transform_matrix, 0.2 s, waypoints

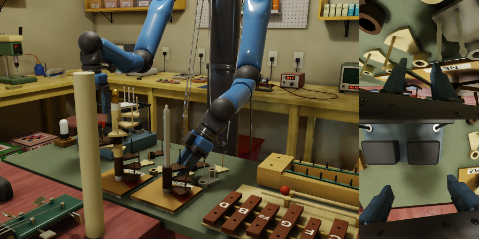R 610 -188 185, 0 0 -100, 0 100 0, 94. L 626 162 36, 41 -42 -81, 71 70 0, 42. Camera 1472 629 461, -84 -47 -26, -49 87 0
right matrix: -1.000 0.000 0.000 0.610 0.000 1.000 0.000 -0.188 0.000 0.000 -1.000 0.185; gripper: 0.094
left matrix: -0.570 0.710 0.414 0.626 0.570 0.705 -0.422 0.162 -0.591 -0.004 -0.807 0.036; gripper: 0.042

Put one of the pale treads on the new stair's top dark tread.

left matrix: -0.571 0.708 0.415 0.628 0.570 0.706 -0.421 0.160 -0.591 -0.003 -0.807 0.028
